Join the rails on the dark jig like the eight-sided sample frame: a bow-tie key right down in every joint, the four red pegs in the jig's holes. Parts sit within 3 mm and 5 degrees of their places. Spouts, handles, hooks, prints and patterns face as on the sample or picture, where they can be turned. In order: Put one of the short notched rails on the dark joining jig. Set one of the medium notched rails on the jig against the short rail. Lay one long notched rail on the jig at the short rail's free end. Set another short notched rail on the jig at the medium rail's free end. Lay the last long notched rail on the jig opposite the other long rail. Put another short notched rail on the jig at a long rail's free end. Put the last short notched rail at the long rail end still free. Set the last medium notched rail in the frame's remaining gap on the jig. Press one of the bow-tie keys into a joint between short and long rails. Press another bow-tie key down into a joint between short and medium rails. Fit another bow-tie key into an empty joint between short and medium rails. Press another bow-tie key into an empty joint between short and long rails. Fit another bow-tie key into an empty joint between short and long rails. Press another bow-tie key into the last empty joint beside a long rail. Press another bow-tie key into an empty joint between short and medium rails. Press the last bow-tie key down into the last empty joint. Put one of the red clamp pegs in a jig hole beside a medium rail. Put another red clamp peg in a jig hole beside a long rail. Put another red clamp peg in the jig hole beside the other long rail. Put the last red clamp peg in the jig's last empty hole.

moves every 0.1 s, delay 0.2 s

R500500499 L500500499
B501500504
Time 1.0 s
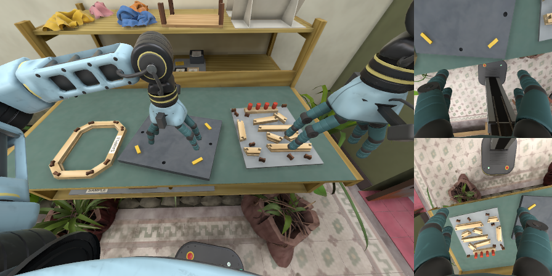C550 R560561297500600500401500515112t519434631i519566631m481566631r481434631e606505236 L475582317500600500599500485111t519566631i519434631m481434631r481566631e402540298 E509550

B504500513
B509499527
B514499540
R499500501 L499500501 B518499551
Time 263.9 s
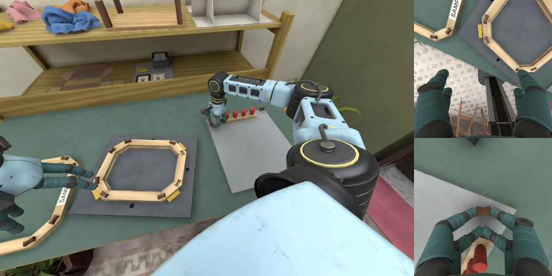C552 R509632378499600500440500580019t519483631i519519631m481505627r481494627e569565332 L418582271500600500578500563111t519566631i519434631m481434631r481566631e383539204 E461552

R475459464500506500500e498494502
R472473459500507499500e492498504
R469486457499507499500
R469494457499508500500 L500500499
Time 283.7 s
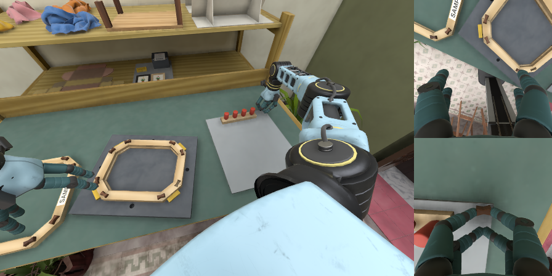C552 R576633404500600501594500533019t518484630i519519631m481506627r481495627e576563329 L418582271500600500578500563111t519566631i519434631m481434631r481566631e383539204 E461552

R470453485500494500500
R461458481500492500500
R457472477499492500500
R455485476499492500500
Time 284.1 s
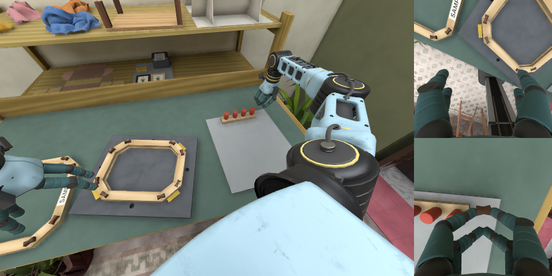C552 R567620401500600501592499538019t518484630i519519631m481506627r481495627e583557325 L418582271500600500578500563111t519566631i519434631m481434631r481566631e383539204 E461552

R455494474499491500500
R455498473499491501500
R456499471499491501500
R457499470500491501500
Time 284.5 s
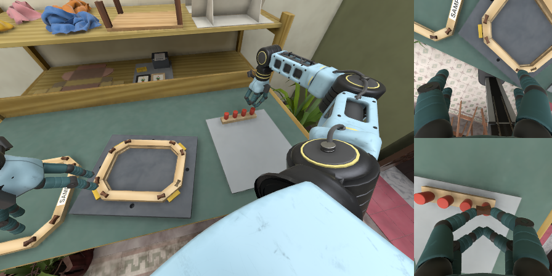C552 R552616393500600501588499547019t518484630i519519631m481506627r481495627e585556323 L418582271500600500578500563111t519566631i519434631m481434631r481566631e383539204 E461552

R458500469500491501500
R459500468500492501500
R459500466499492500500
R460499465499492500500
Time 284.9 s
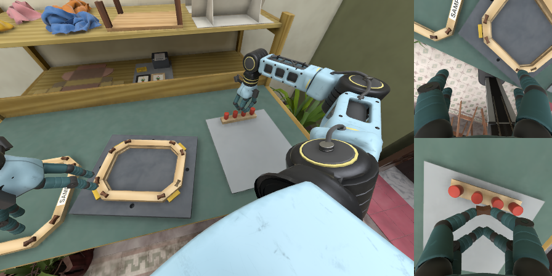C552 R538616383500600501583499556019t518484630i519519631m481506627r481495627e586556323 L418582271500600500578500563111t519566631i519434631m481434631r481566631e383539204 E461552

R461499464499491500500
R463499464500491501500
R464499463500492501500
R465500462499492501500
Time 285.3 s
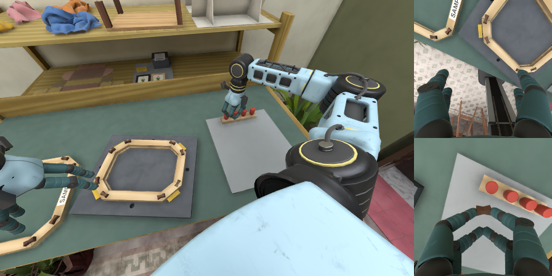C552 R524616371500600501577499564019t518484630i519519631m481506627r481495627e585557324 L418582271500600500578500563111t519566631i519434631m481434631r481566631e383539204 E461552

R466500461499492500500e490503508
R467499461499492500500
R467499460500492500500
R469499459500492500500
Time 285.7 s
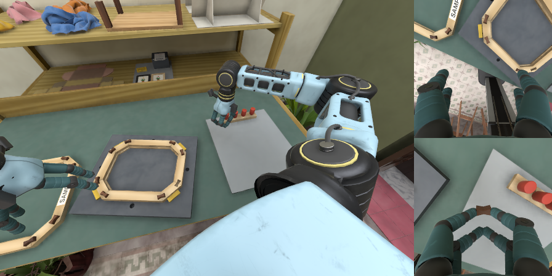C552 R512616358500600501570500571019t518484630i519519631m481506627r481495627e582558326 L418582271500600500578500563111t519566631i519434631m481434631r481566631e383539204 E461552

R469499458500492501500
R470499458499492501500
R471499458499492500500
R472500457499493500500
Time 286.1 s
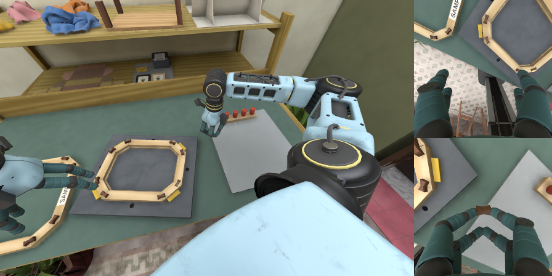C552 R502616344500600501563499578019t518484630i519519631m481506627r481495627e577560329 L418582271500600500578500563111t519566631i519434631m481434631r481566631e383539204 E461552

R473500456500493500500
R474500456500493500500t500514495i500475489
R475499456500493500500
R475499455499493501500
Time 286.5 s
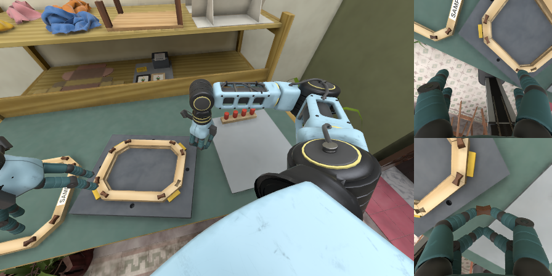C552 R492616329500600501556499583019t518484630i519519631m481506627r481495627e569564332 L418582271500600500578500563111t519566631i519434631m481434631r481566631e383539204 E461552

R476499455499493501500
R477499454499493501500e463509507
R478501455500493500500
R480504456500493500500
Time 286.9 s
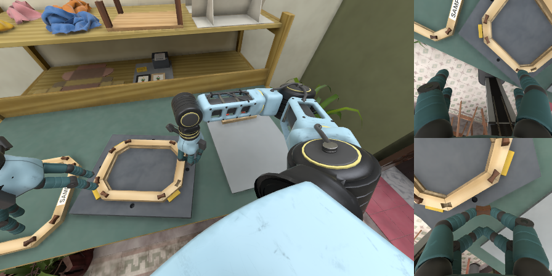C552 R484616314500600500549500587019t518483631i519518631m481506627r481495627e557569335 L418582271500600500578500563111t519566631i519434631m481434631r481566631e383539204 E461552

R483511461500494500500
R487518468499495500500
R491520478
R495516487
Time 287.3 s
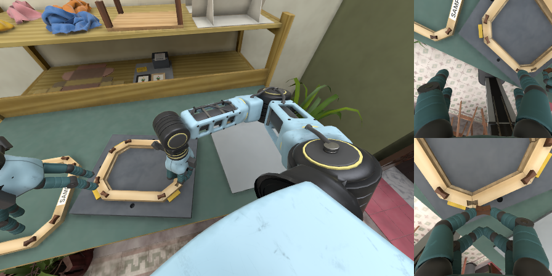C552 R478619301500600501542499591019t518483631i519518631m481506627r481495627e544573336 L418582271500600500578500563111t519566631i519434631m481434631r481566631e384539205 E461552

R498509494500499501500
R500504498
hold
hold
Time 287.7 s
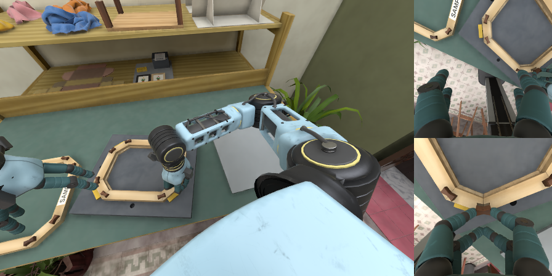C552 R476624297500600500540500591019t518483631i519518631m481506627r481495627e542576335 L418582271500600500578500563111t519566631i519434631m481434631r481566631e383539204 E461552

hold
hold
hold
R502500500
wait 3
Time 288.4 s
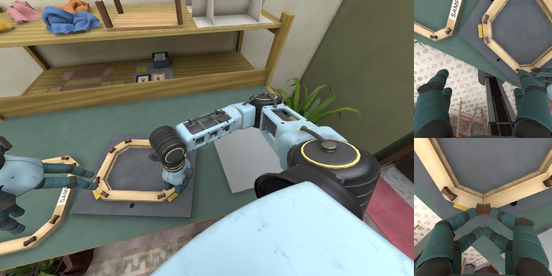C552 R476624298500600500540500592019t518483631i519518631m481506627r481495627e543576335 L418582271500600500578500563111t519566631i519434631m481434631r481566631e383539205 E461552

hold
R501503499501501499500
R501506499502501499500
R501508499
R501507499502500500500
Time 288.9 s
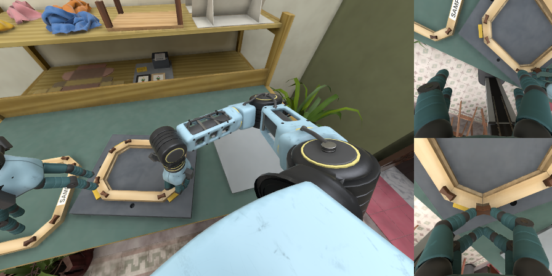C552 R476625298500600501541499591019t518483631i519518631m481506627r481495627e542576335 L418582271500600500578500563111t519566631i519434631m481434631r481566631e383539205 E461552

R501506499
R501506499
R501506499
R501506499
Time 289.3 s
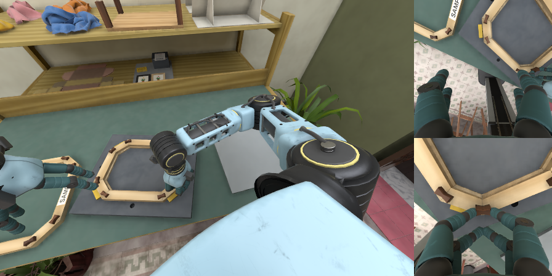C552 R476627298500600503541497591019t518483631i519518631m481506627r481495627e542577334 L418582271500600500578500563111t519566631i519434631m481434631r481566631e383539205 E461552

R501505500
R501504500
hold
hold
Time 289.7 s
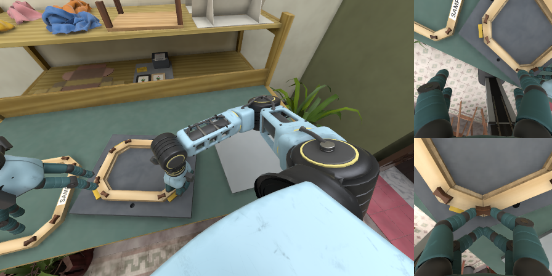C552 R476628298500600503541497591019t518483631i519518631m481506627r481495627e542578334 L418582271500600500578500563111t519566631i519434631m481434631r481566631e383539205 E461552

R501501500
R501500500
R501499500
hold
R500500499
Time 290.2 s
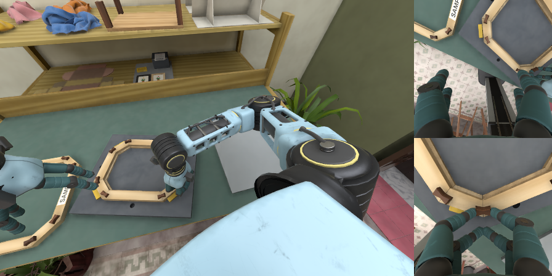C552 R476628298500600503541497591019t518483631i519518631m481506627r481495627e542578334 L418582271500600500578500563111t519566631i519434631m481434631r481566631e383539205 E461552

hold
hold
R500500499
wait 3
Rt500511496i500481492m500492496r500508496
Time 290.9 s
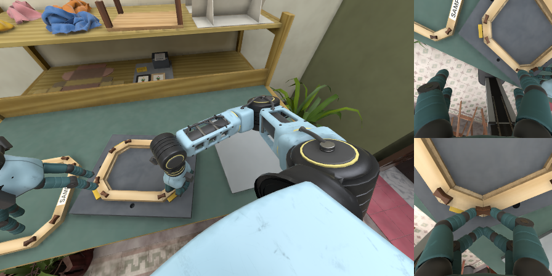C552 R476628297500600503541497591019t518483631i519519631m481506627r481494627e542578334 L418582271500600500578500563111t519566631i519434631m481434631r481566631e383539205 E461552

Rt500504499i500493498m500497499r500503499
R501499499t500499500i500501500m500501500r500499500
Rt500497500i500503500m500503500r500497500
Rt500496500i500504500m500504500r500496500
hold
Rt500499500i500501500m500506501r500493501
Ri500499500m500508502r500491502
Rm500509503r500491503
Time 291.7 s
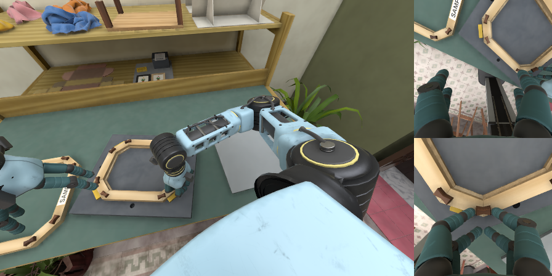C552 R476628297500600503541497591028t518479631i519523631m481510628r481490628e542578334 L418582271500600500578500563111t519566631i519434631m481434631r481566631e383539205 E461552

Rm500507502r500493502
R500497499m500505502
R500491499m500503501r500497501
R501485499
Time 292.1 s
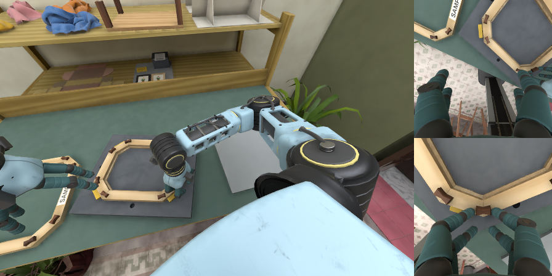C552 R476628297500600503541497591027t518479631i519522631m481519630r481481630e542578334 L418582271500600500578500563111t519566631i519434631m481434631r481566631e383539205 E461552

R501487499
hold
hold
hold
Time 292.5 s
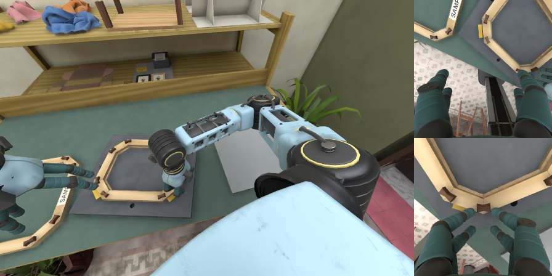C552 R476624297500600503541497591027t518479631i519522631m481521631r481479631e541576335 L418582271500600500578500563111t519566631i519434631m481434631r481566631e383539205 E461552

hold
R501499500t500505500i500495500m500495500r500505500
R501498501
R501498502499500500500t500505500i500495500m500495500r500505500
Rt500505500i500495500m500495500r500505500
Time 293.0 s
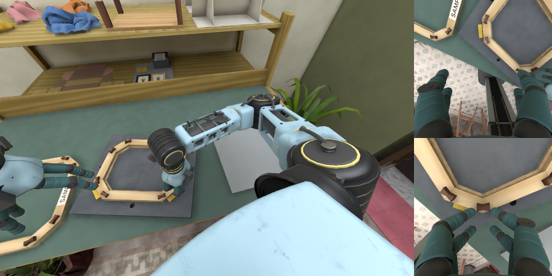C552 R476624297500600503541497591020t518482631i519519631m481518631r481482631e541576335 L418582271500600500578500563111t519566631i519434631m481434631r481566631e383539205 E461552

Rt500505500i500495500m500495500r500505500
Rt500505500i500495500m500495500r500505500
R501500499499499500500t500502500i500497500m500498500r500503500
Rt500503499i500494498m500494498r500506498
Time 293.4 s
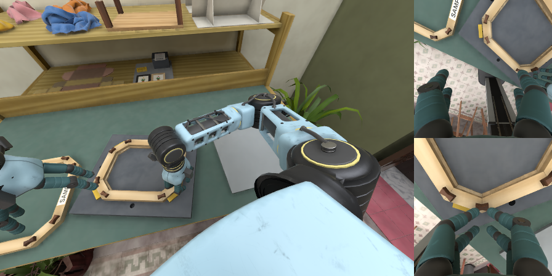C552 R476624298500600502541498591009t518488631i519513631m481513631r481487631e542576335 L418582271500600500578500563111t519566631i519434631m481434631r481566631e383539204 E461552

Rt500501500i500497500m500498500r500502500
R501500500t500503499i500495498m500495498r500505498
R501500500499500500500t500507497i500490496m500490496r500510496
Rt500501500i500498500m500498500r500502500
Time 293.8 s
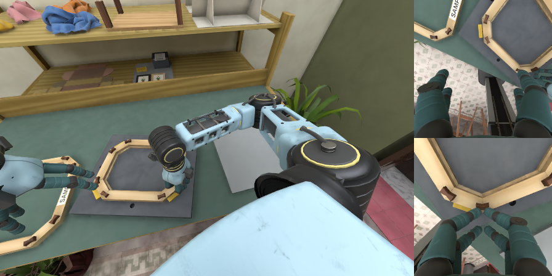C552 R476624298500600501540499592002t518491631i519509630m481509630r481491630e542576335 L418582271500600500578500563111t519566631i519434631m481434631r481566631e383539205 E461552

R500501500t500498502i500503502m500503502r500497502
R500503499
R501506499
R501507499r500499500
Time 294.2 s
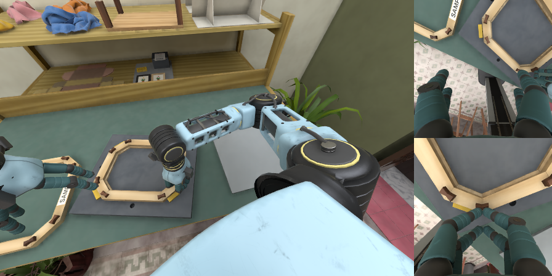C552 R476624298501600500540500592001t518491631i519508631m481509631r481491631e542576335 L418582271500600500578500563111t519566631i519434631m481434631r481566631e383539205 E461552

R501507500t500500499
R501509500
R501510500500500500500
R501510500t501498501i500501500
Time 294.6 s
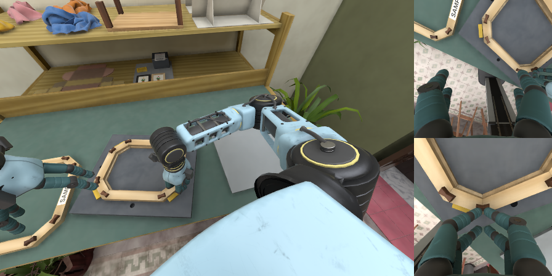C552 R476626298500600500540500592001t518492630i519509631m481509631r481491631e543577335 L418582271500600500578500563111t519566631i519434631m481434631r481566631e383539205 E461552

R501510499
R501511499i500502501
R501513500
R501514500t501497502i500502502
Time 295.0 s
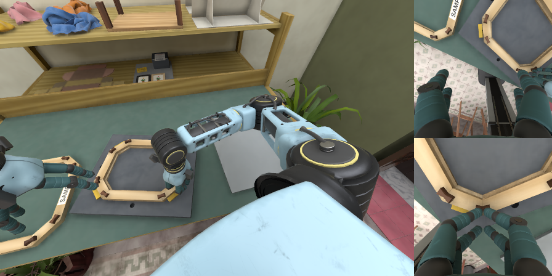C552 R476627298499600501540500592001t518492630i519509630m481509631r481491631e543577335 L418582272500600500578500563111t519566631i519434631m481434631r481566631e383539205 E461552

R501515500t500499501i500499501m500496499r500504499
R501517500t500502499i500494498m500491496r500509496
R500500501499500499500t500505498i500489496m500487494r500513494
hold
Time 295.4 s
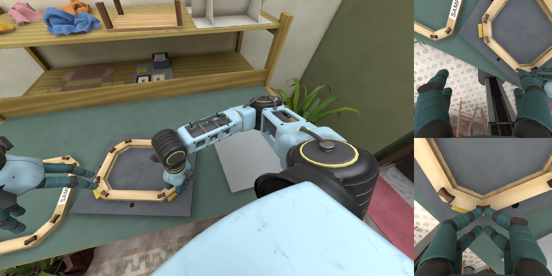C552 R475627299498600501540500592000t518493629i519508629m481507630r481493630e543578335 L418582272500600500578500563111t519566631i519434631m481434631r481566631e383539206 E461552

R501499501i500493498 L500500501
hold
R502500498t500504499i500493497
hold
